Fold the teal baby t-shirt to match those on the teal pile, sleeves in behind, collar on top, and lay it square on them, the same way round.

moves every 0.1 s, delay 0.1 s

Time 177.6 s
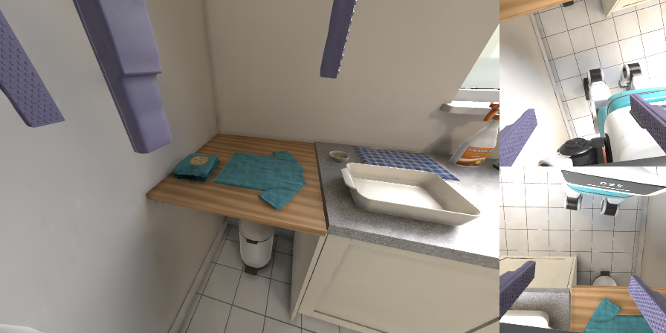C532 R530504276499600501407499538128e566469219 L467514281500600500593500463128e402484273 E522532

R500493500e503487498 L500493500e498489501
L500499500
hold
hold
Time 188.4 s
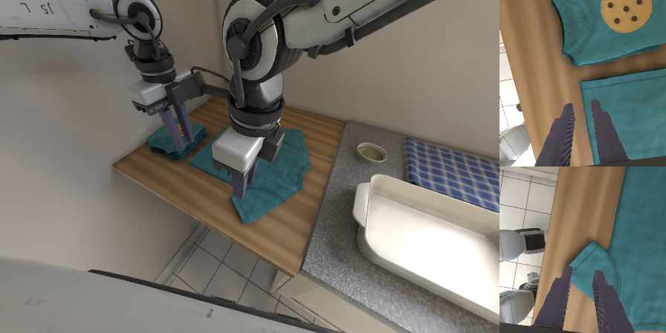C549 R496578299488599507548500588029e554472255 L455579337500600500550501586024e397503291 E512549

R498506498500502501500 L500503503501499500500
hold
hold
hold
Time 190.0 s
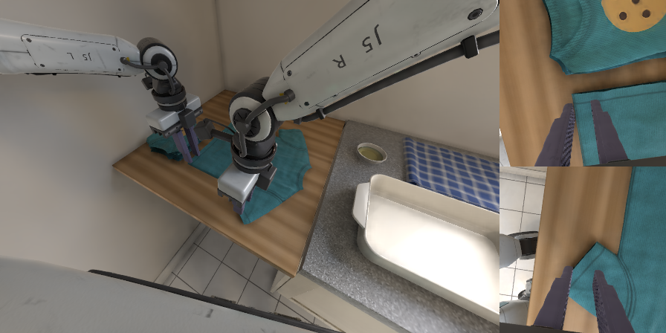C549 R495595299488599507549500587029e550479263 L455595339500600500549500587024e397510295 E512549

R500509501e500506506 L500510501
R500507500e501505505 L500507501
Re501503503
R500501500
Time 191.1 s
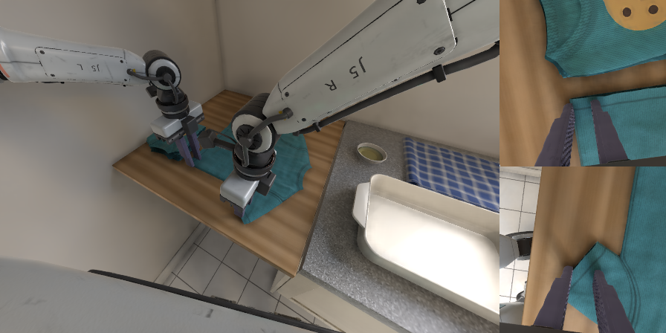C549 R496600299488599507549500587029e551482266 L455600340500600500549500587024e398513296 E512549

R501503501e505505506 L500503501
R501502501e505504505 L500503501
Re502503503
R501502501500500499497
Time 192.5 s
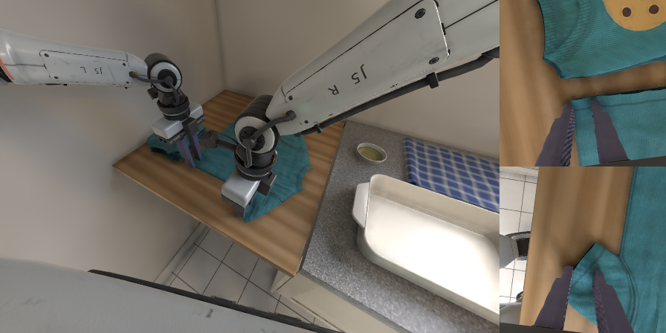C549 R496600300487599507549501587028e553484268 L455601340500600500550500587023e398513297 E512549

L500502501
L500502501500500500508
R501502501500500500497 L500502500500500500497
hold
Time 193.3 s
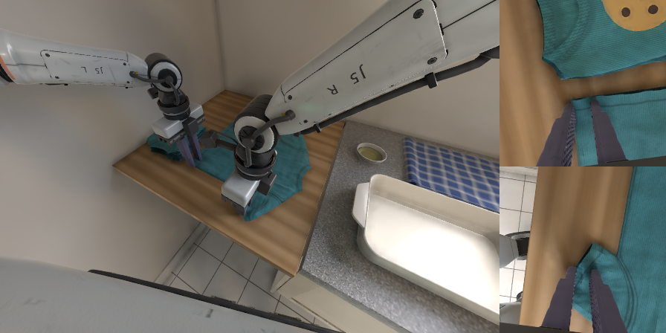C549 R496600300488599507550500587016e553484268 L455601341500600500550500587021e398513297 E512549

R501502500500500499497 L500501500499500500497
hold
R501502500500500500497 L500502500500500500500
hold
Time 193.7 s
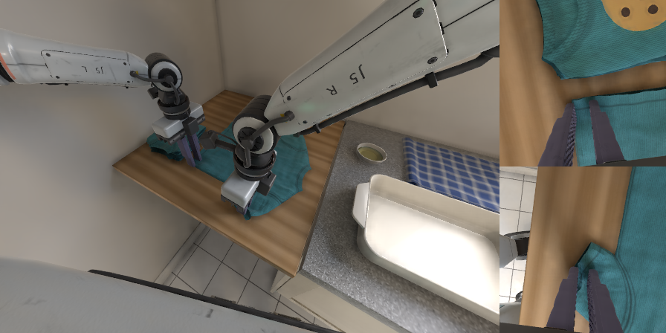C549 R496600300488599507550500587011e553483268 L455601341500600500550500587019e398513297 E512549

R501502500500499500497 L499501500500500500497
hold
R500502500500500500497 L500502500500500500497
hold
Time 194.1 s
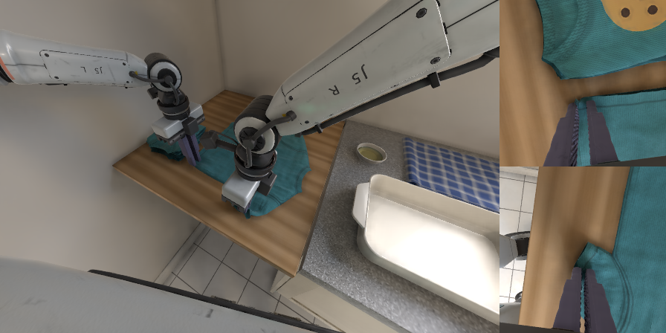C549 R496600300487599507549500587002e553483268 L455601341500600500550500587008e398513297 E512549

L500501500499500500497
hold
hold
R501502500500500499508
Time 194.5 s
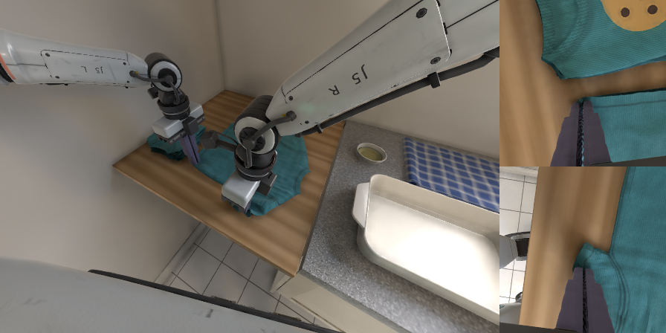C549 R496600300487599507549500587002e553483268 L455601341500600500550500587003e398513297 E512549

R501502501
L500502501
R501502502
R502502502
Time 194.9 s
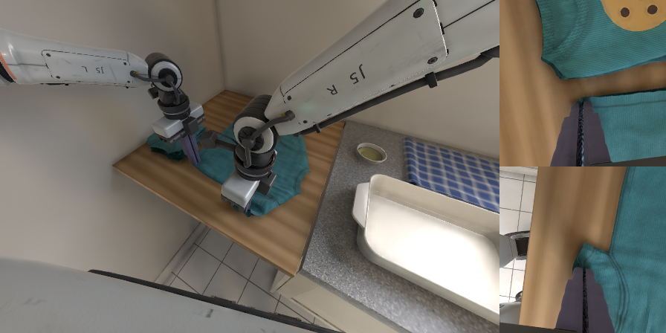C549 R496600300488599507549500587002e553484268 L455601341500600500550500587003e398513297 E512549

R502502502 L501502502
R502502502
R502502503 L501502502
hold
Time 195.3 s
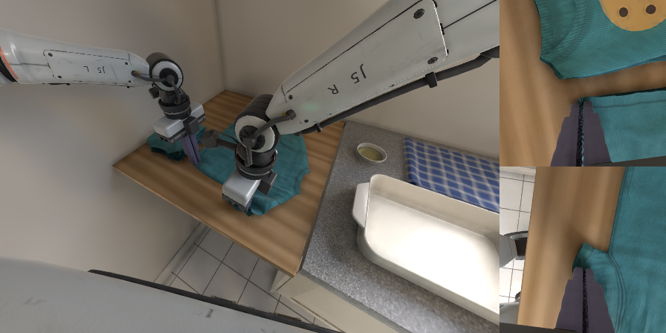C549 R496600301488599507549500587002e553484268 L456601341500600500550500587003e398513297 E512549

R502502502500500500500 L500502502
L500502502
hold
R501502501
hold
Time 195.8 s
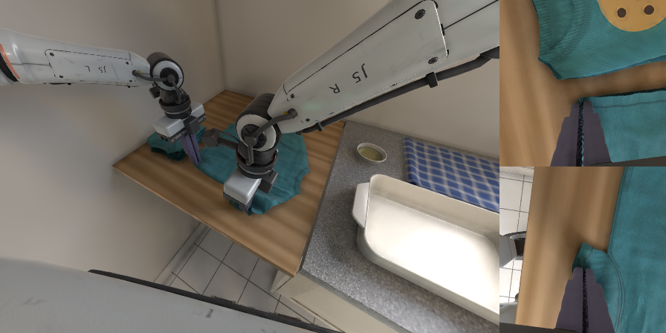C549 R497600301488599507549500587002e554484269 L456601342500600500550500587003e399513297 E512549

hold
R501502501500500500504 L500502501501500500497
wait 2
L500501502500500500504
R501499502 L500500502
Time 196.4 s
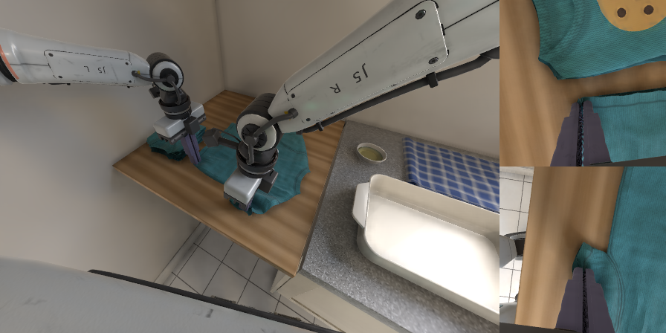C549 R497600301487599507549500587002e554484269 L456601342500600500550500587002e399513297 E512549

R502496502 L501498501500500500504
R501492502 L501496501
R501490502 L501494502
R501489502 L500493502
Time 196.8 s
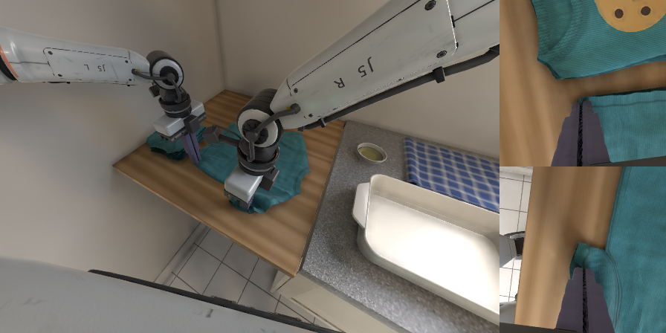C549 R497598302488599507549500587002e555483268 L456600342500600500550500587002e399513297 E512549

R501490502 L500494501
R501491502 L501495501
R501493501 L501496501
R501496501
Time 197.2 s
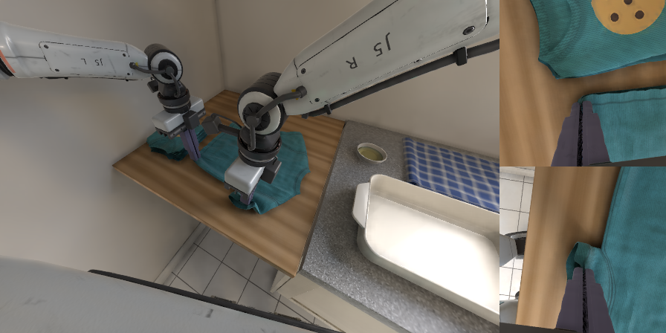C549 R498593303488599507549500587002e557482266 L456597343500600500550500587002e399512297 E512549

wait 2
L500500500
R500500500
R500498501 L500499501499500500500
R501495502 L501499501
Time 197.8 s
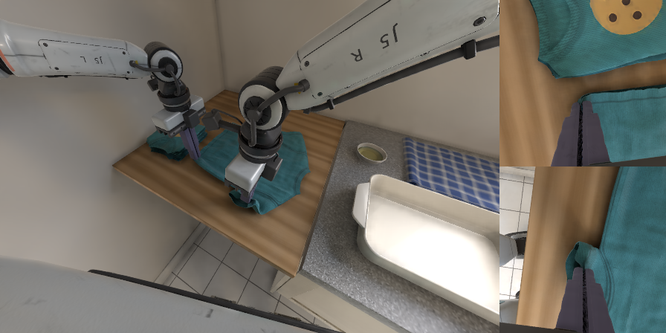C549 R498593303488599507549500587002e558482266 L456597343500600500550500587002e399512297 E512549

R503493504499500500500 L501498501499500501500
R503492505 L501497502
R504492505498499501500 L502497503499500501500
R504491506 L502497503
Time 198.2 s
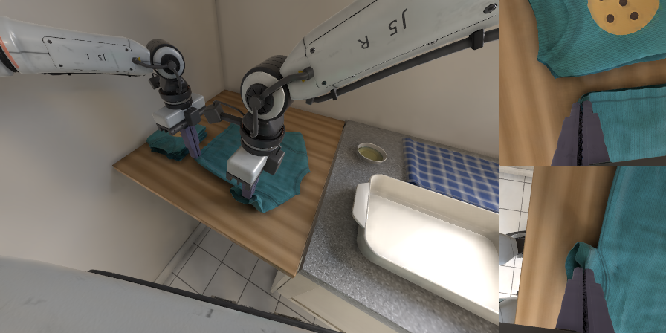C549 R499589305487599506549501587002e561482267 L457595343499600499550501587002e401511298 E512549

R505491508499500501500 L502498503498500501500
R506491509498500501500 L502498503
R506491511498500501500 L502497504498500501500
R507492512498500501500 L502497505498500501500
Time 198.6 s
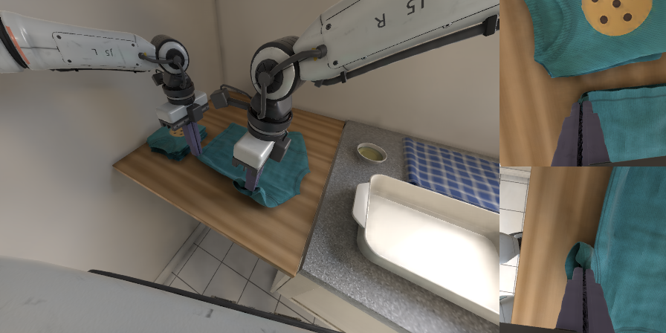C549 R501585308486599503549505587002e565484268 L458594345498600496550504587002e404511300 E512549

R508493513498499501500 L503498505498500502500
R509493515497499501500 L503498506497500502500
R509493517497500502500 L503498506497500502500
R509494517497500502500 L503499506497500501500
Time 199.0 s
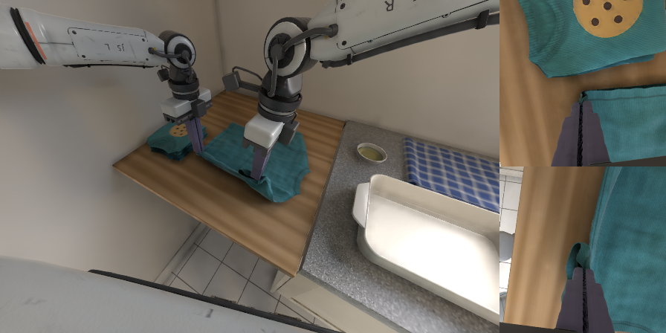C549 R505582315484599499548509587002e569488271 L459593347495600492549509587002e409511302 E512549

R510496517497499501500 L503499506498500501500
R510498518498499501500 L503499506498500502500
R510500518498500502500 L503500506497500502500
R510503518498500501500 L504501505497500501500
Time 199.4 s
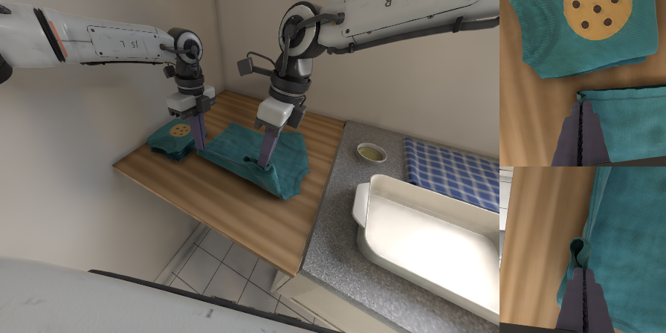C549 R510580323481598494547514587002e572494274 L461593350493599488549514586002e415513305 E512549

R510507518498500501500e497514510 L503502505498500501500
R510509518498500501500e497514509 L502502505498500502500
R509510517498499502500 L502503504498500502500
R508511514498499501500 L503503504498500502500
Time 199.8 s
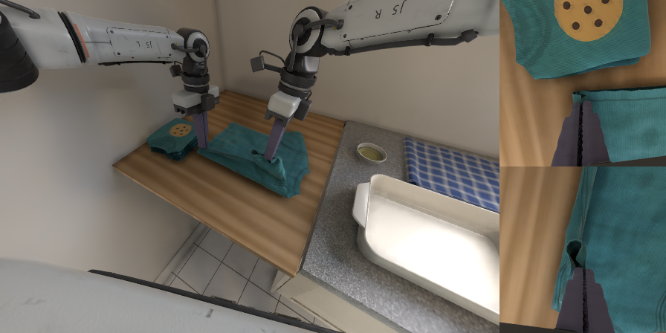C549 R514583330479597491547518587002e571498278 L462593352491598484549518586002e419514307 E512549

R507511512498500501500 L502503504498500501500
R506511510498500501500 L501503503498500501500
R505512509498500501500 L502504503498500501500
R504512508 L502504503498500501500
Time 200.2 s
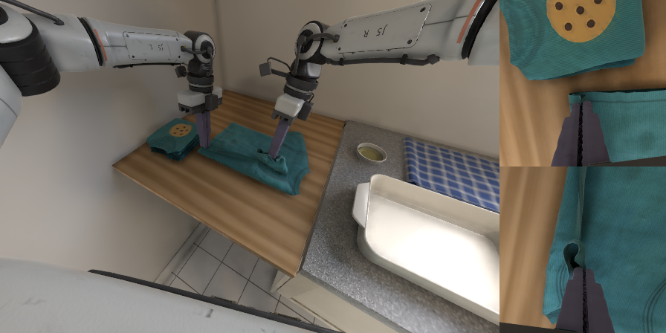C549 R517588336477597487545522586002e570507282 L463595354489598481548522585002e425516309 E512549

R503512506499500501500 L501504502
R503511505 L501504501499500501500
R502510504499500501500e500513505 L500504502
R502510503e502514505 L500504502499500501500
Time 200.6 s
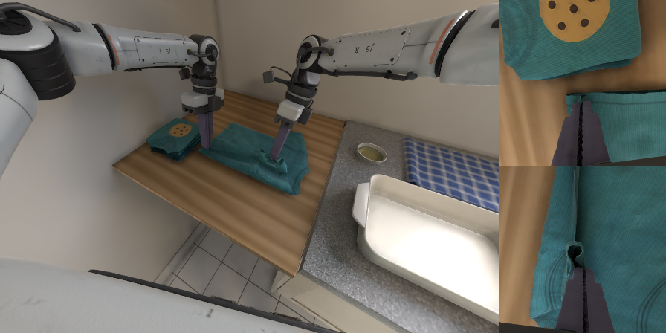C549 R518593338476596486545524586002e569511284 L463596354488597479548524584002e427518310 E512549

R502509503499500500500 L500503501
R501506502 L501502500
R500503500
L500500500499500500500
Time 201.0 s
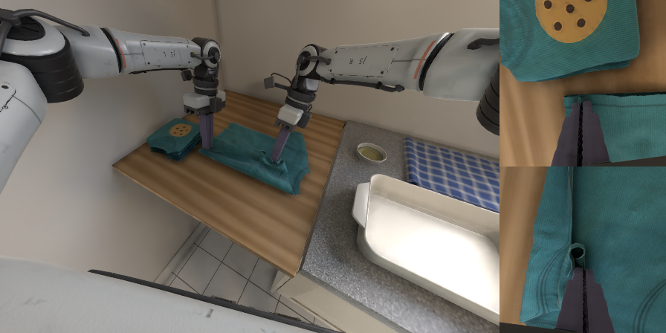C549 R519597339476596484545526586002e569516285 L463598355487597478548525584002e428519310 E512549

hold
hold
R500500500500500500530 L500500500500500500528
hold
L500501500
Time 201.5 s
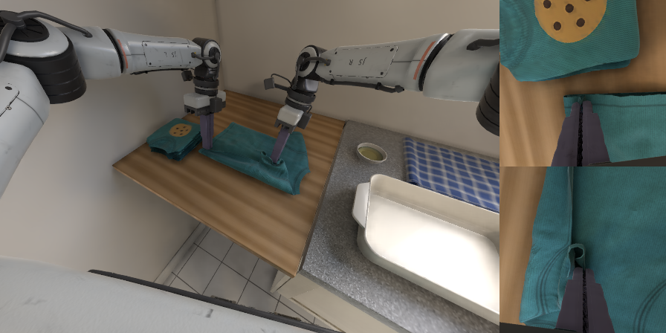C549 R519597339476596484545525586002e570516285 L464598355487597477548526584002e429519310 E512549

hold
hold
hold
R500500501
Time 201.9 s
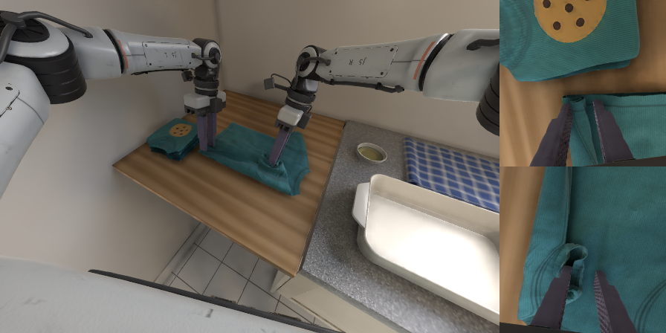C549 R519597339476596484545525586032e570516285 L464598355487597477548526584030e429519310 E512549

L500500501
R500501501
L501500501
R501500501 L502500502
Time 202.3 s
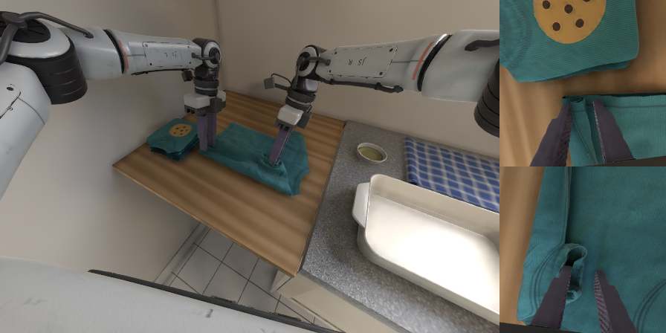C549 R519597340476596484545525586032e569516285 L464598355487597477548526584030e429519310 E512549

R502500502 L502501503
R502500504 L502500503501500500500
R503499506502500499500 L502499504502500499500
R504498507504500498500 L503498506504500498500
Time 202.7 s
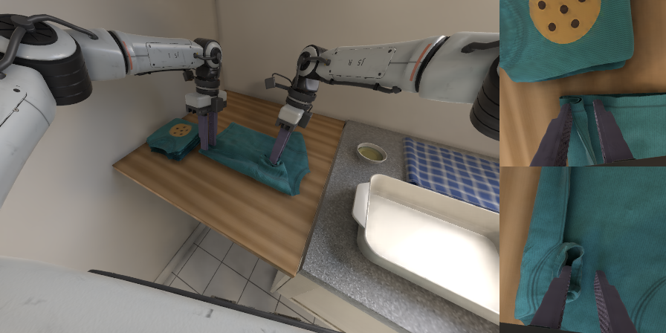C549 R520597341476596485545525586032e569517285 L465598356487597478548525584030e430520311 E512549

R505496509504500498500 L504496507504500497500
R505494510504501498500 L505494508504500497500
R505492510505501498500 L505493509505500498500e499492498
R505490509506501498500 L504491508505500497500e496490497
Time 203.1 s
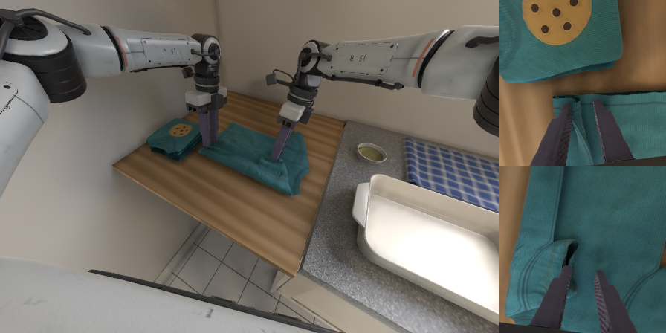C549 R522595345479597491546518587032e569515285 L466596360491598484548518586030e429518310 E512549

R505487508506501499500 L504487507505500497500
R505484508507501499500 L504484508506500497500
R504483508506501499500 L505482507506500497500
R504481507506501499500 L504481507505500497500
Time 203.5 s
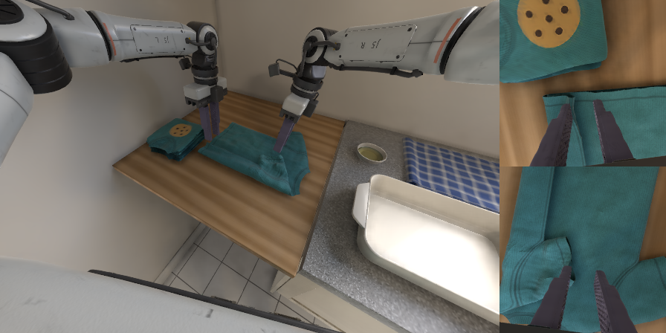C549 R524590348481598500548509587032e571510283 L468591363495600492549510587030e427514309 E512549

R503482505505501500500 L503482506504500498500
R503484505504501500500 L503483505503500498500
R503487504503501500500 L503487504502500498500
R502489503502500500500 L501490504502500499500
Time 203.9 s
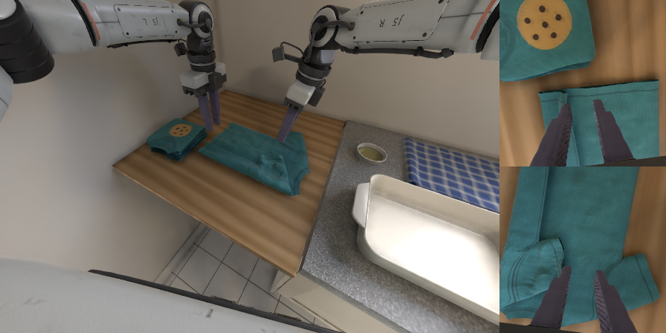C549 R526581351482598509549502587032e573504280 L470582366499600499549502587030e425510307 E512549

L501494502
R500498500501500499500
hold
R500501500500500500500
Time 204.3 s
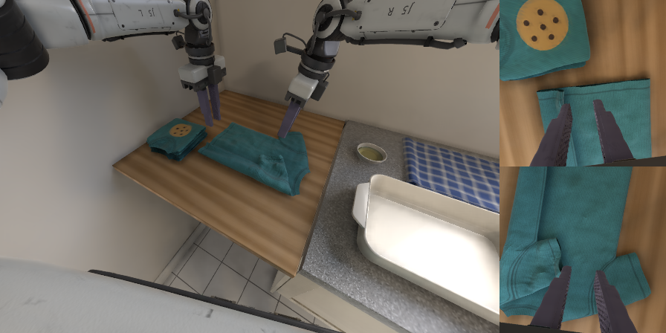C549 R526579352482598511549500587032e573503279 L470580367500600500549500587030e425510307 E512549

R500501500
hold
hold
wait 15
R502500503500501500496 L501500502500501500497
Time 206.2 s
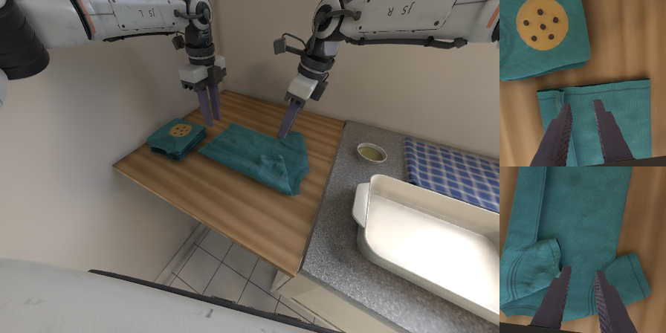C549 R526579352482598510549500587032e574503280 L470580366500600500549500587030e425510307 E512549

R504500506501502501500 L503500505501503501500
R506501509501503501500 L504501507502504502500
R507501510501503501500 L505501508502504502500
R507502512501504501500 L505501510502505502500
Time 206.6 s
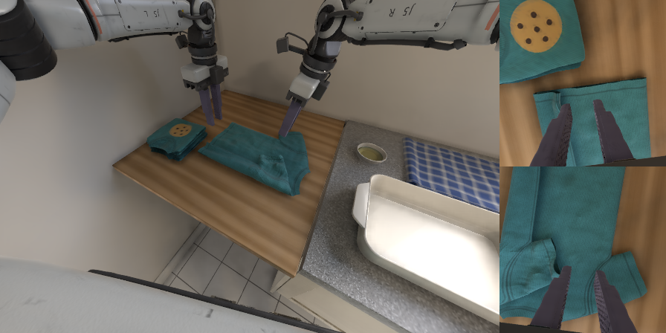C549 R528579355481598512552500585028e574505280 L471580369498600502553500585027e428510308 E512549

R509502514501505502500 L506501512503507503500
R510504514501505502500 L507502512503508503500
R510504515502505502500 L507503513503508503500
R509506516502506502500 L507504514504508503500
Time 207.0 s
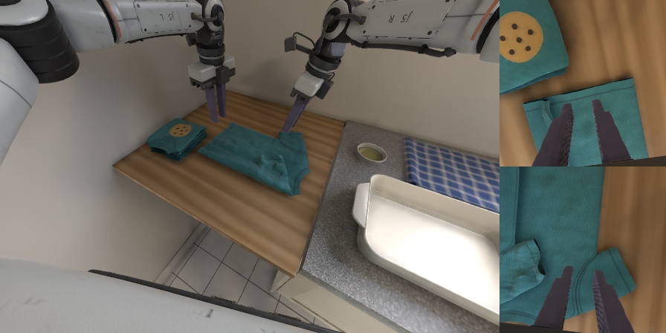C549 R532580361479597515558500581028e574509282 L474581374494600506562499578027e435512309 E512549

R509507515502507502500 L507505514504508503500
R509508515502507502500 L506506514504508504500
R509508515503506502500 L507506514504509504500
R507509513503506502500 L507507513504509504500
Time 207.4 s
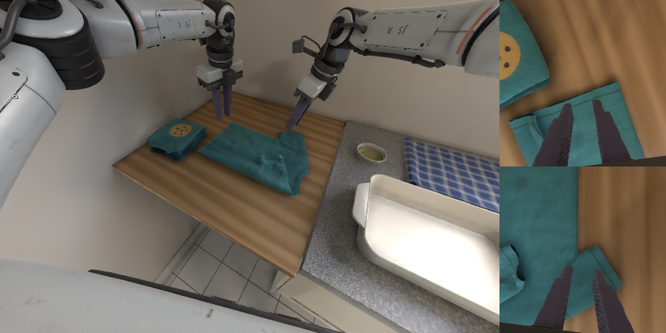C549 R536583367478596519565500576028e574512283 L477583379491599512570498571027e440514310 E512549

R507510512502507502500 L506508513504509503500
R506510511502507502500 L505508513504509503500
R505510510502506502500 L505509512504509504500
R505510508501505502500 L505509511504508504500
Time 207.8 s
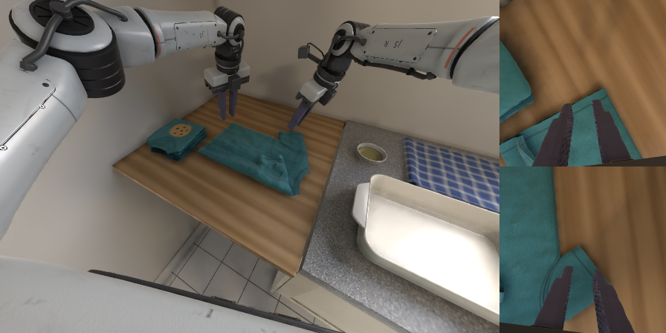C549 R539588373477594525573500568028e575517284 L480587386487597520581499559027e447518311 E512549

R504510508501503501500 L505509510503507503500
R502512506501502500500 L504511508502505502500
R502512504 L503512507
R502511503 L503514506501501500500
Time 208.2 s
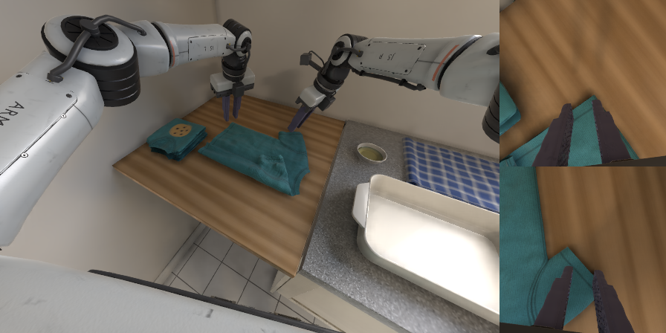C549 R541592376477594527576500565028e574520285 L482591389485596524586500551027e450521311 E512549

R501511503 L502515506
R500509502 L501513504
R501507502 L501510503
R501503501
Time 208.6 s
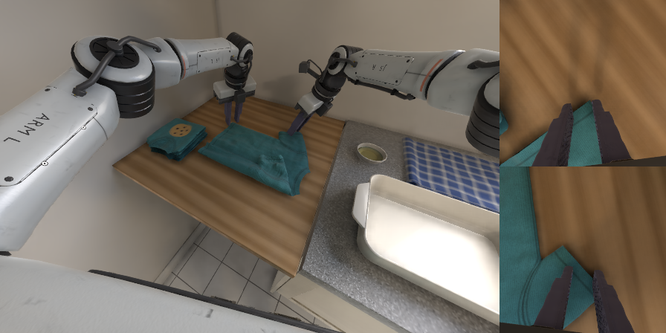C549 R541597377477593527576500565028e573523286 L483597392485596525586500551027e453526311 E512549

hold
hold
L500500500
hold
R500501499 L500501500
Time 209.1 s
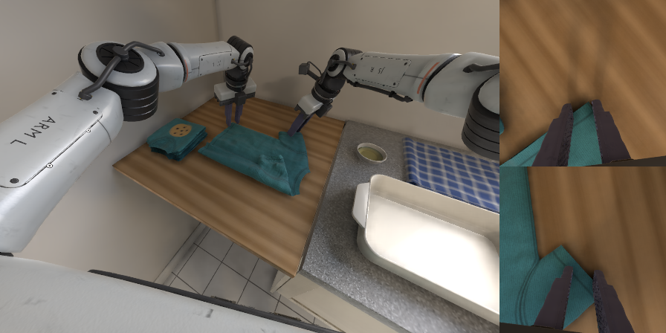C549 R541598377477593527576500565028e573524286 L483598392485596525586500551027e454527311 E512549

R500503499 L500503499
R501504499 L501504498
R501504498 L501504499
R501503498 L500503499
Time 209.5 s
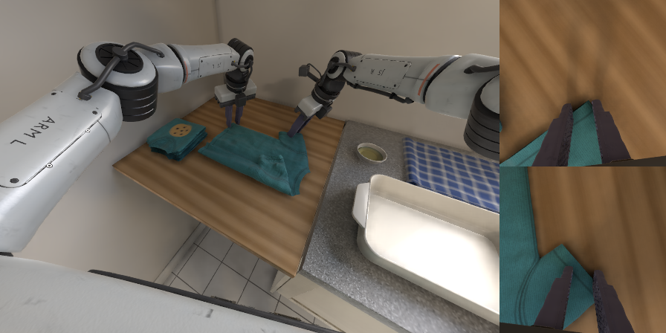C549 R542599376477593527576500565028e574524286 L483600392485596525586500551027e453527311 E512549

R500503499 L500503499
R500503499 L500502499
hold
hold
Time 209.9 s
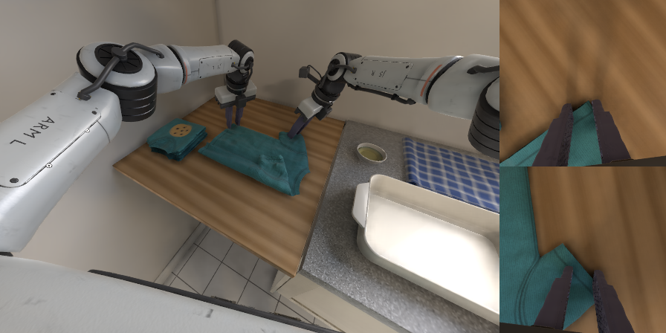C549 R542600376477593528576499565028e575524286 L483600392485595526586500551027e453527312 E512549

R499502499499500500497 L499502499499500500497
R498502498499500500496 L498502499
R497503497500500500509 L498502499
R497503497 L497502498500500500496
R497502497499499501497 L497502498
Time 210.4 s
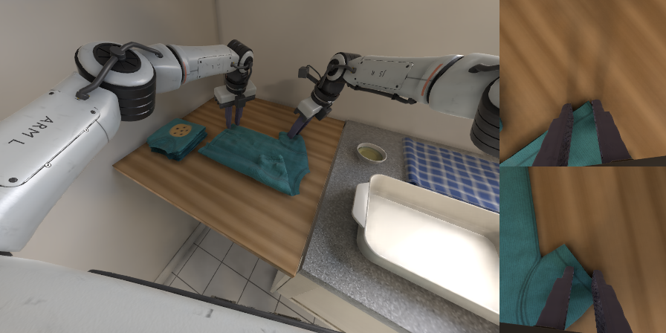C549 R541600376477593528576499564024e575523286 L482600391485596525586500551024e452527312 E512549

R497502497 L497502499500500500497
R497503498500500500497 L497502499
R497503498 L497502499500500500497
R498503498499500500500 L498502499
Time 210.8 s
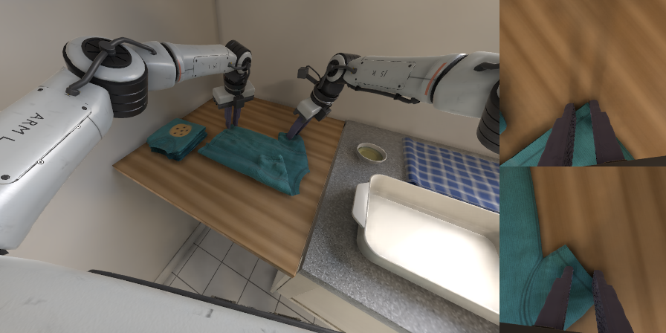C549 R540600375477593528576499565021e576522285 L481600390485596525586500551017e449525312 E512549

R499503499499500500497 L499502500500500500497
hold
R500503500499500500497 L500502500499500500497
hold
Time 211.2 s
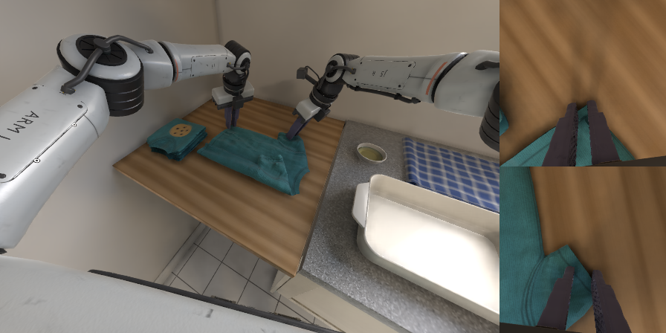C549 R540600375477593528576500565024e576522286 L481600390485595526586500550011e449525312 E512549

L500502500500500499497
R499502499500500500497
L500502501500500500497
R500503500500500500497
